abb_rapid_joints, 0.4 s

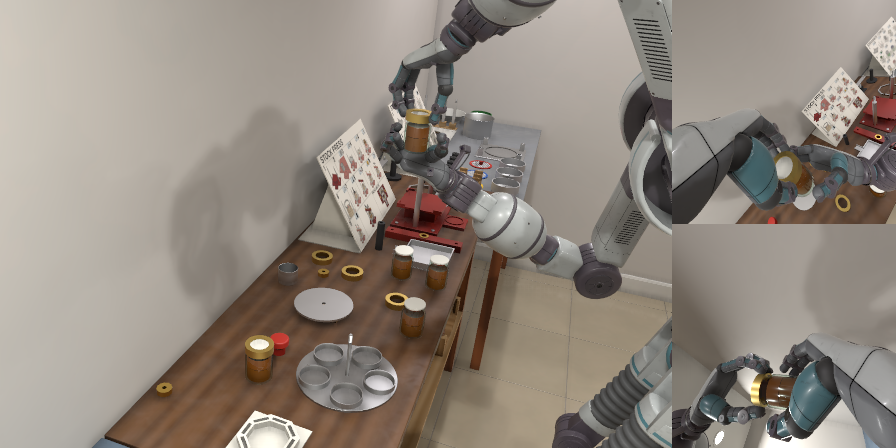R joints 20 14 -15 123 120 -25 34, 554 -9 446, -12 70 70, 99 17 0, 75, tips 21 10 153, 34 106 154, 10 105 155. L joints 169 29 -133 127 95 -38 68, 555 -1 504, 1 -2 -100, -92 39 -2, 49, tips 21 -24 153, 33 -93 154, 9 -93 154. Torso joints 524. Base. Camera 307 1305 862, 27 -86 -43, -94 -33 7
T_ROB_R: MoveAbsJ [19.6,13.6,-14.7,123.4,120.0,-25.1,33.9], vmax, fine, tool0;
T_ROB_R: g_MoveTo 74.6;
T_ROB_R: Set_thumb [21.4,10.2,153.1];
T_ROB_R: Set_index [34.1,105.5,154.5];
T_ROB_R: Set_middle [9.6,104.9,154.9];
T_ROB_L: MoveAbsJ [169.1,29.2,-133.5,126.7,94.8,-38.3,68.2], vmax, fine, tool0;
T_ROB_L: g_MoveTo 48.9;
T_ROB_L: Set_thumb [20.7,-24.0,153.1];
T_ROB_L: Set_index [33.5,-93.1,154.4];
T_ROB_L: Set_middle [9.5,-93.5,154.3];
Set_torso [524.1];
Set_base [0.0,0.0,0.0];

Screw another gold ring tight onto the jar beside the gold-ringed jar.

T_ROB_R: MoveAbsJ [20.0,13.8,-14.9,123.6,119.7,-24.7,34.2], vmax, fine, tool0;
T_ROB_R: g_MoveTo 74.7;
T_ROB_R: Set_thumb [20.9,9.7,153.1];
T_ROB_R: Set_index [34.2,105.4,154.4];
T_ROB_R: Set_middle [9.6,105.0,154.9];
T_ROB_L: MoveAbsJ [164.3,26.3,-123.7,126.9,89.5,-62.4,99.8], vmax, fine, tool0;
T_ROB_L: g_MoveTo 34.2;
T_ROB_L: Set_thumb [24.6,-58.0,144.1];
T_ROB_L: Set_index [30.9,-75.0,150.5];
T_ROB_L: Set_middle [9.5,-77.3,149.5];
Set_torso [522.8];
Set_base [0.2,0.0,0.0];
